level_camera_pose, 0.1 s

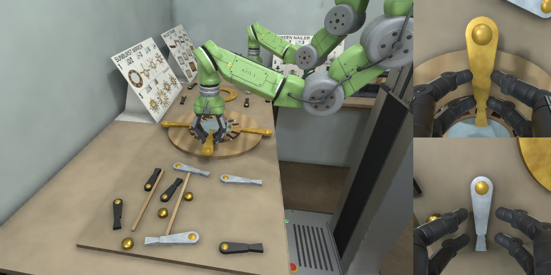R 231 446 1269, 1 100 -1, -93 1 37, 31, tips 18 -23 146, 18 24 146, -18 23 147, -18 -23 146. L 9 425 702, 1 100 -1, -99 1 14, 19, tips 19 17 146, 18 -19 146, -18 -14 145, -18 13 145. Base. Camera 1304, 0 52 85, 100 0 0
R558612567501600499407501537031t500500500i500500500m500500500r500500500 L502606425501600499401501514019t500500500i500500500m500500500r500500500 B500500500

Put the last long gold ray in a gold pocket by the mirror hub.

R558612567500600500408500540031 L502609426500600500401500517005t500482492i500526488m500521490r500480491
